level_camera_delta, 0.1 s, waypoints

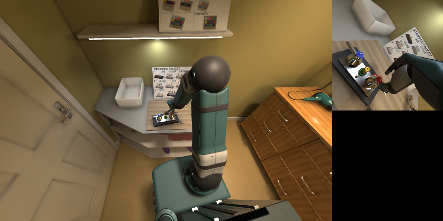R 45 681 542, 12 99 4, -36 0 93, 17, tips 15 24 124, 15 69 125, 6 43 74. Base. Head -12 52. Camera 821, 0 78 62, 100 0 0

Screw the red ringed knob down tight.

R500503500505488492501t499499501i500500500m500500500 B500500499
